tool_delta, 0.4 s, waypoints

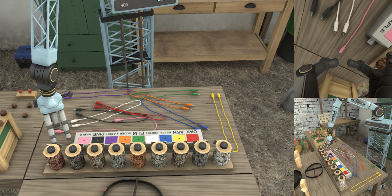R -437 875 770, -12 99 -6, 51 0 -86, 21, tips 0 -24 158, 30 124 157, 0 21 160, -30 124 157. Camera 1751, -1 69 73, 100 1 0

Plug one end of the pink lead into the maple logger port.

R502501518498496556501t500500499i500500500m500500500r500500500
